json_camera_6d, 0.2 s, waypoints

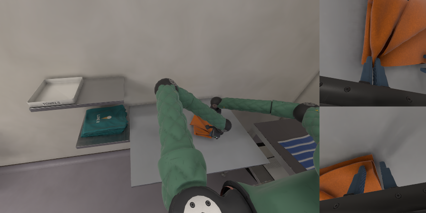R 454 107 1287, 9 67 74, 95 16 -25, 31. L 402 217 1153, -11 45 88, 35 -82 46, 5. Base. Camera 966, 2 -74 -67
{"right": {"position": [0.454, 0.107, 1.287], "rotation": [0.287, -0.726, 0.625, 0.954, 0.159, -0.254], "gripper": 0.031}, "left": {"position": [0.402, 0.217, 1.153], "rotation": [-0.931, -0.360, 0.064, 0.347, -0.816, 0.462], "gripper": 0.005}, "base": [0.000, 0.000, 0.000]}

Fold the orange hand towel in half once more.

{"right": {"position": [0.459, 0.088, 1.267], "rotation": [0.289, -0.727, 0.623, 0.951, 0.146, -0.271], "gripper": 0.031}, "left": {"position": [0.403, 0.217, 1.152], "rotation": [-0.930, -0.360, 0.067, 0.349, -0.814, 0.464], "gripper": 0.000}, "base": [0.000, 0.000, 0.000]}
